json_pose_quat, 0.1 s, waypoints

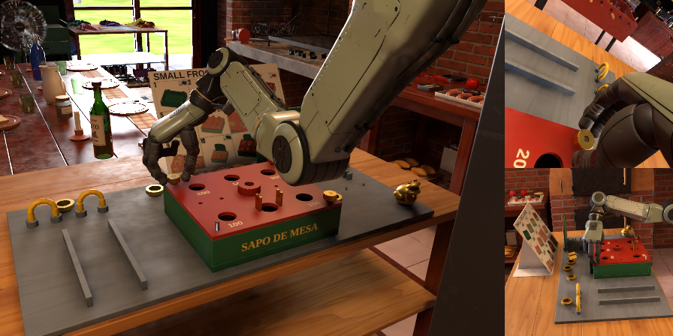R 633 207 111, 1 -1 -100, 7 100 -1, 30, tips 19 32 149, 31 80 150, 8 80 150, -13 49 80. Base. Camera -285 308 522, 88 -27 -39, -28 -96 3
{"arm": {"position": [0.633, 0.207, 0.111], "rotation": [0.007, 0.036, 0.999, -0.004], "gripper": 0.030, "thumb": [0.019, 0.032, 0.149], "index": [0.031, 0.080, 0.150], "middle": [0.008, 0.080, 0.150], "ring": [-0.013, 0.049, 0.080]}, "base": [0.000, 0.000, 0.000]}

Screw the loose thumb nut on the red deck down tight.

{"arm": {"position": [0.632, 0.207, 0.111], "rotation": [0.003, -0.068, 0.998, -0.002], "thumb": [0.019, 0.030, 0.149]}, "base": [0.001, 0.000, 0.000]}
